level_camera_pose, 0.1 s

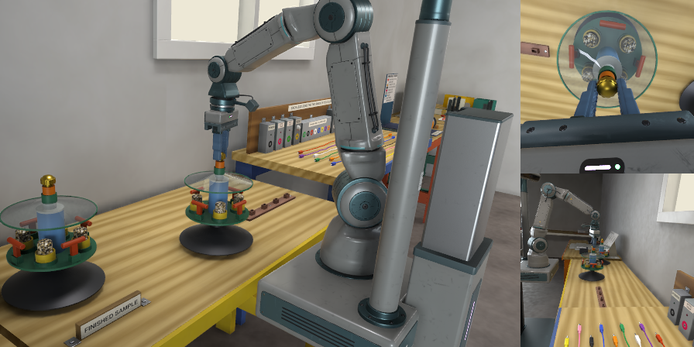R -86 308 1153, -1 100 0, -35 0 -94, 27. Base. Camera 570, 2 29 96, 100 -7 0
R478577538499600500465500406027 B500500500

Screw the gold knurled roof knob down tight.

R479577538499600501465501406017
